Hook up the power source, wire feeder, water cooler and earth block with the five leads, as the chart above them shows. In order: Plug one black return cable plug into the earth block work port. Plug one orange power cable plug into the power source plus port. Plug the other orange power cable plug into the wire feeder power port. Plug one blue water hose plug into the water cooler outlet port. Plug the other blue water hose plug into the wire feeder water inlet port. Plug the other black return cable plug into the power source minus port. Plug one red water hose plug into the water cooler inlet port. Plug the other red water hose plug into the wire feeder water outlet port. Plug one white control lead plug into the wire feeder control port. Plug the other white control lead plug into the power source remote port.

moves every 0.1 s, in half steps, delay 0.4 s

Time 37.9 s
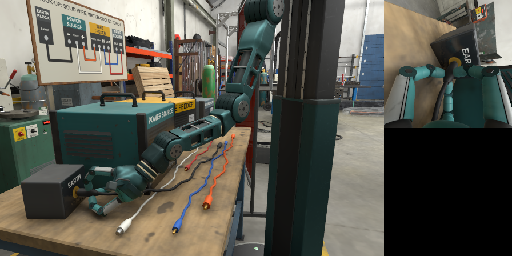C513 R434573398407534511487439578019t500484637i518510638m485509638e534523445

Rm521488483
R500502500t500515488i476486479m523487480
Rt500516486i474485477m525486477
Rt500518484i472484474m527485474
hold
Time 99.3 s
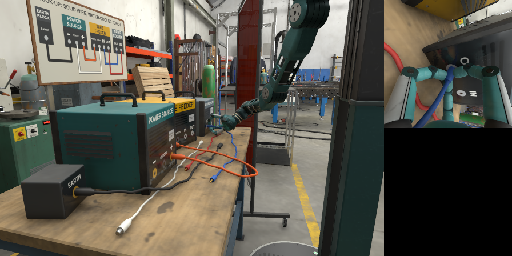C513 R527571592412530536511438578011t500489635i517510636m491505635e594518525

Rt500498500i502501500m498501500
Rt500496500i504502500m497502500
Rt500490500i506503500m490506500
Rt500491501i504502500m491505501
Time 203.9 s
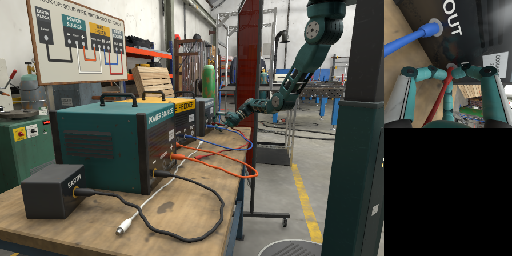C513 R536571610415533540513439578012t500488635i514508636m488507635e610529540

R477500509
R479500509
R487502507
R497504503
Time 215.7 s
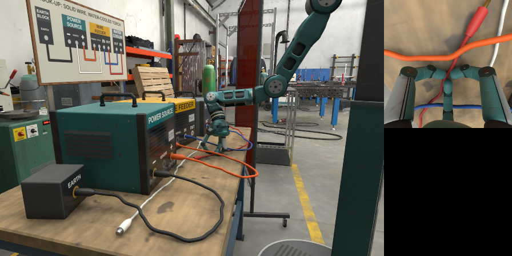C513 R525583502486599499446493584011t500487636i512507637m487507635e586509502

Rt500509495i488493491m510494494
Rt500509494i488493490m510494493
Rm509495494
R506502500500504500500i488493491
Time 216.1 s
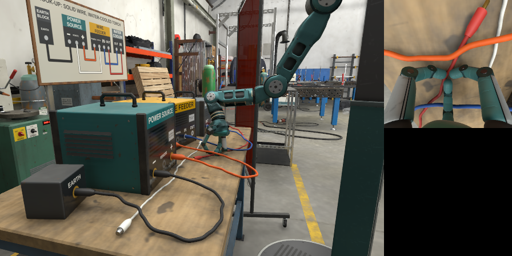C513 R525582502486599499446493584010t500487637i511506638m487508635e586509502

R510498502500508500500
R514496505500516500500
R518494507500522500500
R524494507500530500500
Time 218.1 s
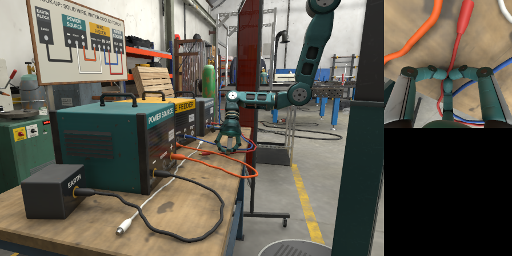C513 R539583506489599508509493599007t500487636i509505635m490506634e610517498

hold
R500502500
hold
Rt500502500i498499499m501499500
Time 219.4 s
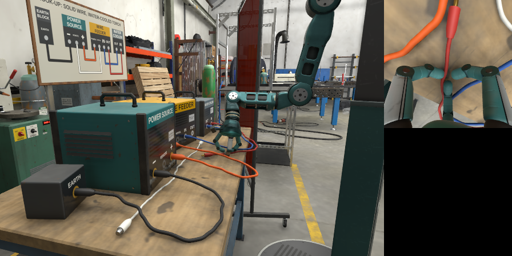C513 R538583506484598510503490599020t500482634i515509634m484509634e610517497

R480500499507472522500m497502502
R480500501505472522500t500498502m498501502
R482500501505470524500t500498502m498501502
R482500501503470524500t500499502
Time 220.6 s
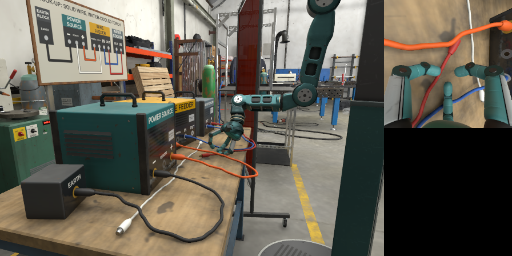C513 R527580505439580498458470585032t500475638i520512636m478512638e615518497

Rt500501499
Rm501500499
R498504498t500499499i502501500m499501499
R496504496500496500500
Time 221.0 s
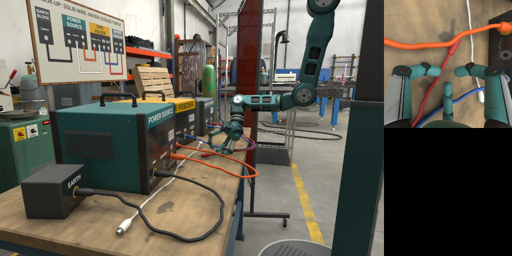C513 R527580505439579497456469585031t500476637i520512636m479512637e614518497

R494504492500492500500
R491504486500490500500t500498500
R487502481500488500500m499501500
R487502479500486500500t500498501
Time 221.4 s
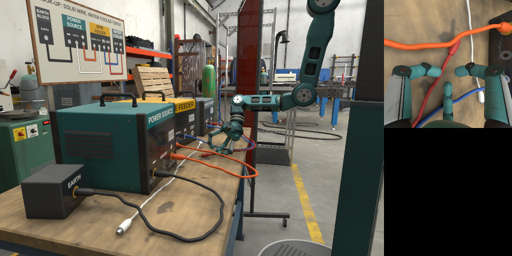C513 R526580505439579497456469584031t500477636i521512636m480512636e614518497

R485504481500488500500
R483504485m500500501
R480504489500498500500
R478504489
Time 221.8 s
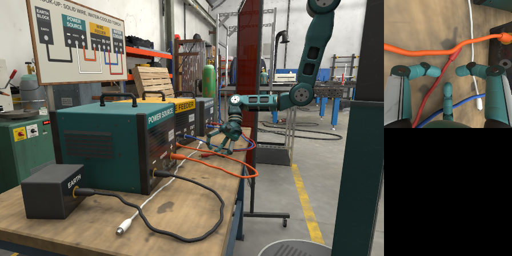C513 R524580502439579492449469581033t500476635i522513636m478513636e612517498

R478504491t500499501
R482504493
R488504496
Rt500499501
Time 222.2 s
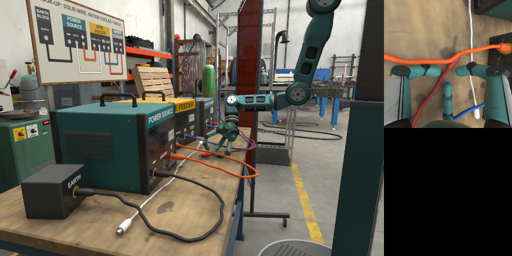C513 R521580499440579489446469578034t500475636i522513636m478513637e608517498

Rt500499502
hold
hold
R492504498
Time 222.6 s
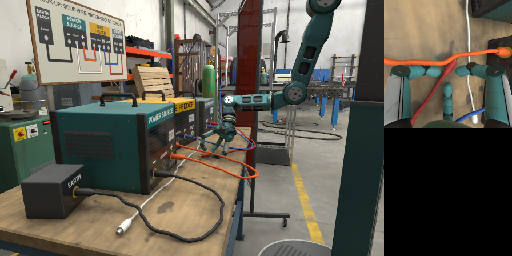C513 R518580498440579489446469578034t500475636i522513636m478513637e605516499

R488504494m501500500
R484504491500504500500t500499500
R482504491
R480506491502504502500
R482508491502504502500
R488510496
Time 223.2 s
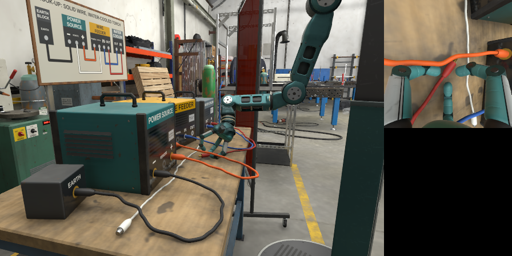C513 R517580497440579489446470578034t500475637i522513636m478512637e604516499

R494512500t500502501i498499500m503498500
R496512500t500505500i496498500m505497500
hold
Rt500505500i496498500m504497500
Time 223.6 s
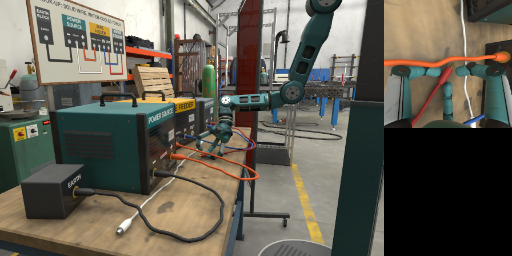C513 R514580495439579490448469579033t500475636i522513636m479512637e602515499

Ri496498500m504498500
Rt500503500i496498500m504498500
Rt500503500i496498500m504498500
Rt500499500i496498500m499500500
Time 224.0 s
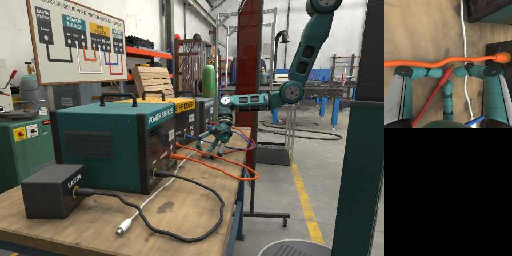C513 R513580495439579490448470579024t500480636i519511636m483510636e601515499

Ri496498500
Ri496497500
Rt500501500i498499499m501499499
Rt500504499i496498497m505497498
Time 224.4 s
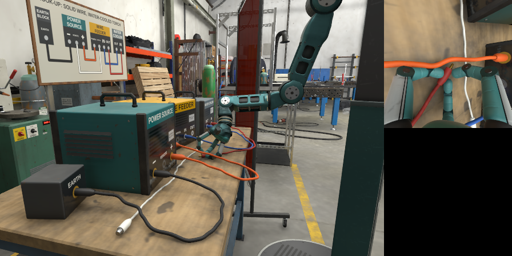C513 R513580495439579491448469580017t500482636i514508636m487508637e601515499

hold
R500506502
R502502506t500504498i496498498m505497497
R505496516
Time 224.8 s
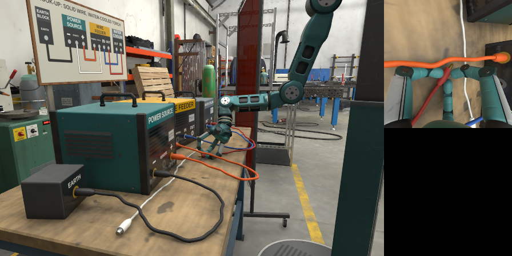C513 R513580495439579491448469579016t500481636i512507636m486508636e601515499

R507488526t500506497i496498498m506496496
R511482536500500502500i496498498m507496495
R514476543502500506500t500507496i496498498m508495495
R512466539504500510500t500507496i496498498
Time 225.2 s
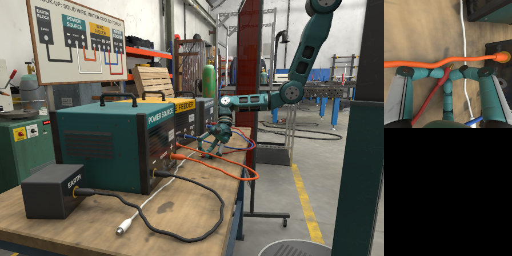C513 R513580496439579491448469579013t500482636i509505634m487507636e602515499

R511460530505500514500
R509466522504500512500
R503476514504502510500
R502488506
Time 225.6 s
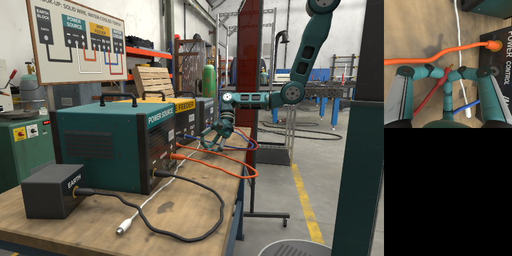C513 R516576504437577491449467579011t500482637i507504632m487507636e604516500

hold
hold
hold
R500496504500502500500
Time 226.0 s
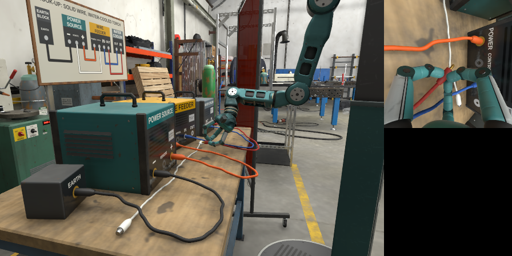C513 R517569508431572493452461578009t500482637i505503631m487507637e609517499

R500490510498508500500
R497480518498516502500i499500501m509495494
R497472524498522504500
R497464530498528504500
R496460538498534504500
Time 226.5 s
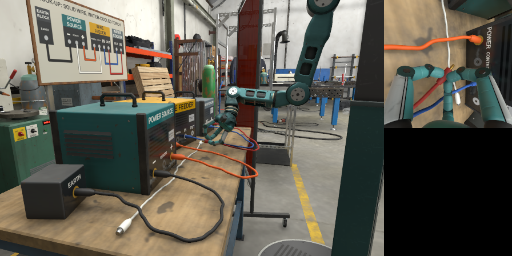C513 R517568509430571495454460579009t500482637i505503631m487507637e610517499

R496466544498536504500
R496474546498536506500
R496484550498534506500
R496492556498534508500
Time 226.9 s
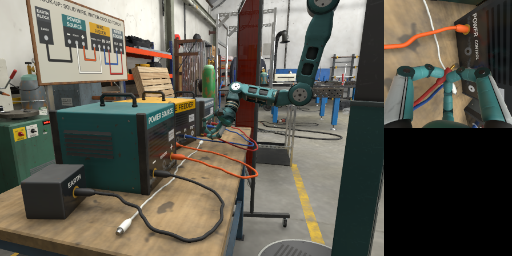C513 R516561515429570507470461587009t500482637i505503631m487507637e612517499

R493500564500534508500t500507495i501501502m509494492
R493508568500534508500
R491516566500530508500
R489524562500524508500
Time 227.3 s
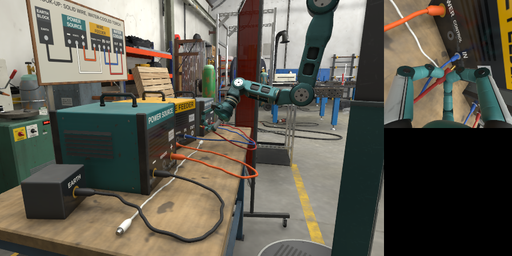C513 R516556526430567524496462592008t500482637i504503631m487507637e613518498

R486534549500516506500t500508494i500500501m510493491
R485542535500510504500t500509494i499499500m511493490
R487544521t500510493i498499499m512492489
R488538512i498499500m512492489
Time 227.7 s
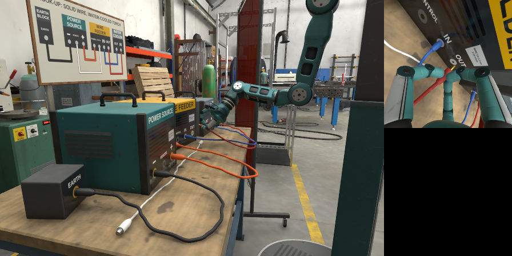C513 R514558539434564539518463591009t500482637i505503631m487507637e613517499

R492528506m512492489
R494516502t500507495i502501503m509494492
R498508500m509493492
Rm509493492
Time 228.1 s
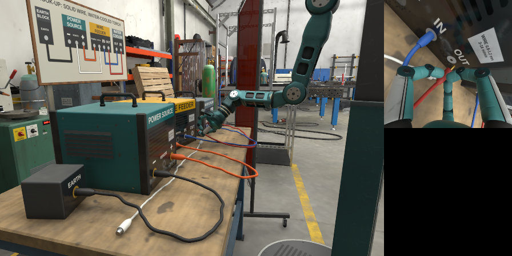C513 R511568548435562544527464589009t500482637i505503631m487507637e609516503

R500502500i501501502m509493492
Ri500500501m509493491
Rt500508495i497498498m510494493
hold
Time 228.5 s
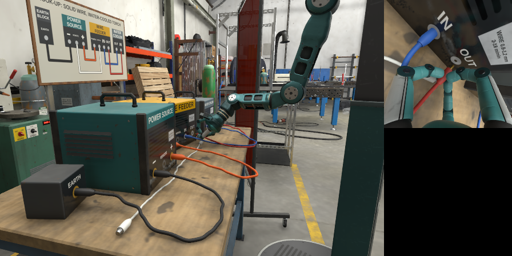C513 R510571549435562544527464589009t500482637i505503632m487507637e607516504

hold
R496498502502496500500
R492496504504494498500
R492496506504492498500
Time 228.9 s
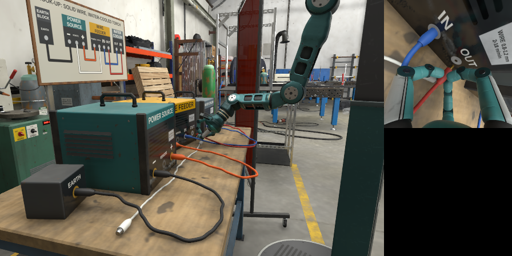C513 R510571549435562544527464589009t500482637i505503632m487507637e607516504

R490498506502492498500
R490498506
R492498504500498500500
R492500504
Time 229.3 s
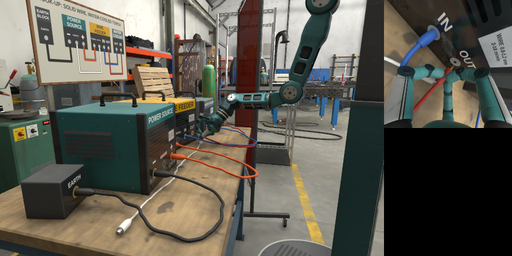C513 R509571549434562543524462590008t500483637i504502631m487507638e606516504

R492500506
R492496504504500506500i499500501
R494494504510500512500t500509495i499499501m511494492
R494492502515500521500t500510494i498499500m512493491
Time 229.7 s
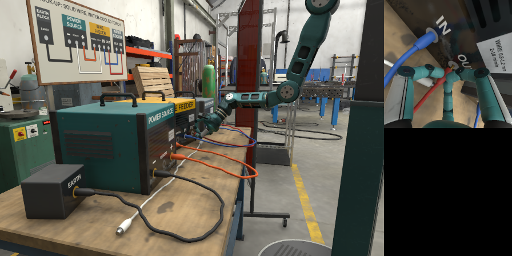C513 R507570550433562542521462590008t500483637i504502631m487507638e603515506

R494488504519500527500t500511493i497498499m513492489
R494490504517500525500
R494492506513500519500
R492492506508500510500
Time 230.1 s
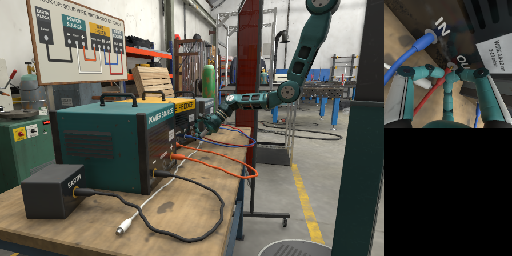C513 R506570550430556544523459588008t500483637i503502630m487507638e604515506

hold
R490494508
R490496508
hold
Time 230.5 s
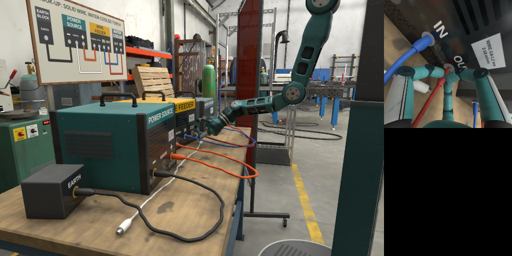C513 R506569550423541549529454584008t500483637i503502631m487508638e608516503

hold
R494496504
hold
Rt500509495i498499500m510493493
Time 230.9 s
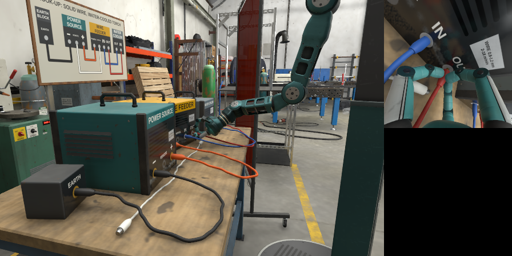C513 R505568551422540549529454584008t500482637i503502631m487508638e608516503

R496498502t500503499i499500500m504498498
R498498500t500499500i501500500m499500500
Rt500498500i501501500m499501500
R500500500t500497500i502501500m498501500
R504508498502498504500t500497500i503502500m497502500
R508512496504494506500t500496499i507504501m496502499
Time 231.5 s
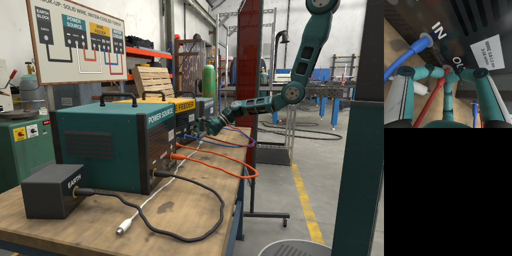C513 R505569551422540549529454584008t500482638i503502631m487508638e607516503

R508514494504492506500t500499499i510506504
R508514494502492504500t500501499i511507505
R504510496502494502500i511506505m500500499
hold
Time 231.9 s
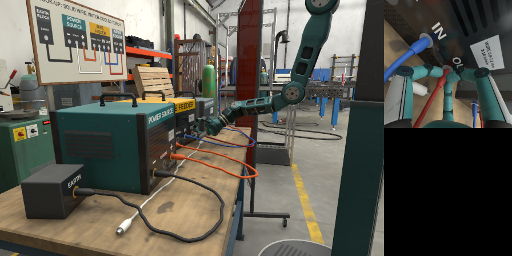C513 R505569551422538549529454584012t500480638i504503631m485509638e608516503

Ri502501501
Rt500504500i497499500m503498500
Rt500506500i496497500m504498500
Ri496497500m504498500
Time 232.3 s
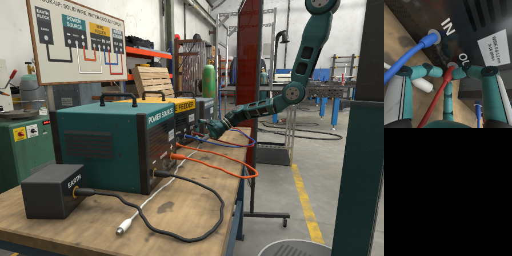C513 R507571550418535545526453584024t500479637i516509635m482510637e608516504

Rt500504500i496497500m504497500
Rt500504500i495497500m504497500
Rt500499500i499500500m501500500
Rt500507495i489494492m510494492
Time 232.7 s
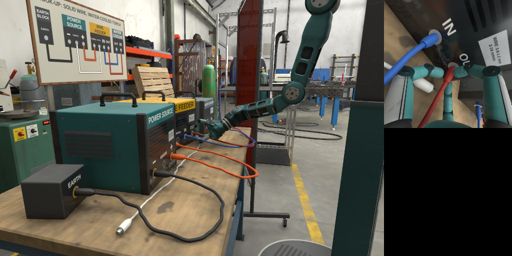C513 R507571550418534545526453584020t500483636i517510637m484509637e608516504

Rt500514488i480488481m520489481
Rt500516487i478487479m521488479
Rt500514489i479488481m519489483
Rt500515488i477487478m521488480
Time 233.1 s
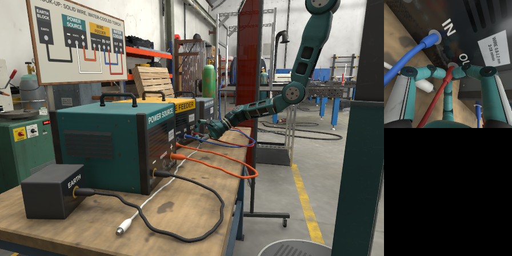C513 R507571549418534545526453584014t500486637i515508638m487508638e608516504

Rt500517486i475486476m523487477
Ri475485475m524486475
Ri475485476
Ri475486477
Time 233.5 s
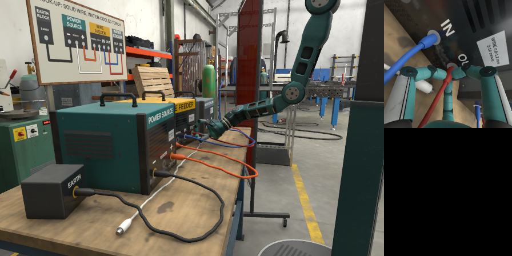C513 R506571550417534545527453584012t500487635i514508636m488507635e608516504

R500504500
R496502502498500498500
R492500504
R486500507498500498500
R482500509
R478498511t500518485i476486479
R473498513
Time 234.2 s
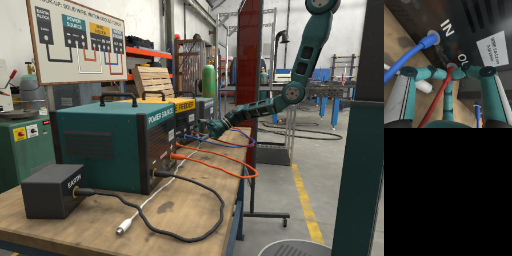C513 R506571550418534545526453584011t500488635i513508634m488507636e608516504

R473498515
R471498517
hold
R480500511
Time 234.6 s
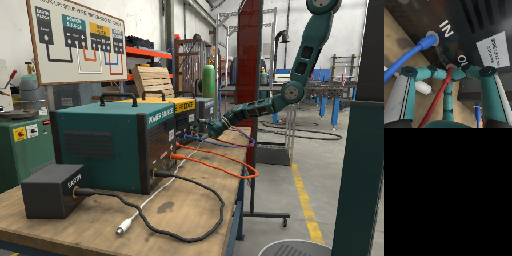C513 R506571550418535545526453585011t500487635i513508634m488507635e607516505

R488502508
R496502504
R496502502
hold
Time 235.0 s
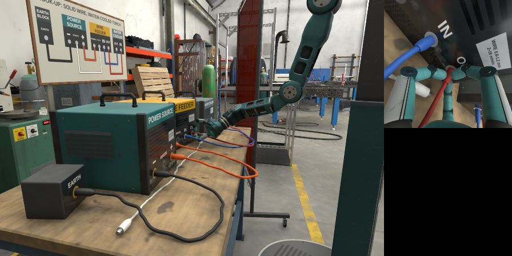C513 R505571551418536545526454585011t500487635i513508633m488507635e605515506

hold
R498500500
R500498500
Rt500517486i477487479m523487476
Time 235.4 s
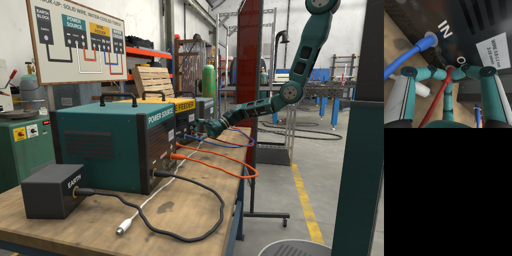C513 R505571551418535545526453584011t500488635i513508634m488507636e606516505

R496498502t500512491i483490487m517490485
Rt500504497i494496496m507496496
Rt500499500i500500501m500500501
Rt500499500i501501500m499500500
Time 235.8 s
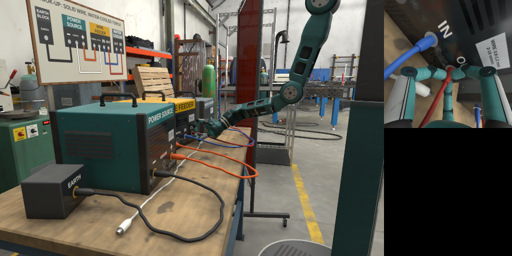C513 R505570551418535545526453584011t500488635i513508634m488507636e607516505

Rt500498500i502501500m499501500
Rt500498500i503502500m498501500
Rt500493500i505503501m495503500
Rt500491501i506503501m493504500
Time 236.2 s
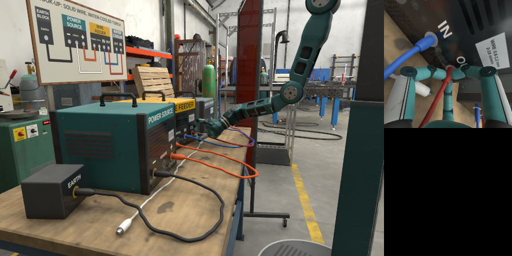C513 R505570550418535545526453585012t500487635i513507635m487507636e607516505

Ri504502501
Rt500497501m497502500
Ri501501501
hold
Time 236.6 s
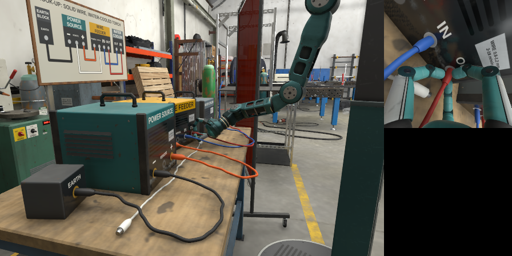C513 R504570551418535545526453584019t500483636i516509635m485509637e606516505

hold
R504492498t500502500i499500500m501500500
R512482494t500505498i495497497m506497497
R521470487500500498500t500503500i498499500m502499500
R525460481498500496500t500503498i496498498m504497498
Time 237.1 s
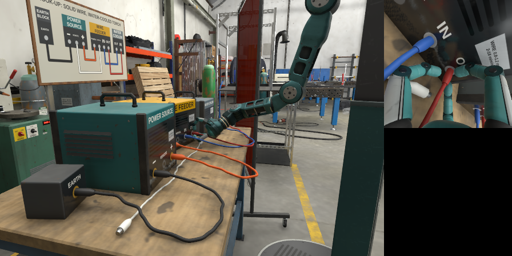C513 R504570551418535545526453585030t500476637i520511636m479512636e606516505

R525456473494500492500t500507496i491495495m509495495
R519458467493498486500t500499500i501500501m500500501
R507468464489498478500
R498480462485498471500
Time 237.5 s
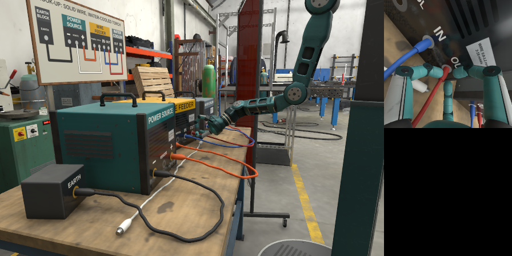C513 R507565549418536545525453585024t500480636i517510635m482510635e610517502

R494486462483496469500
R492490462483496467500t500500501
R492494460483496465500
R492496458483496465500
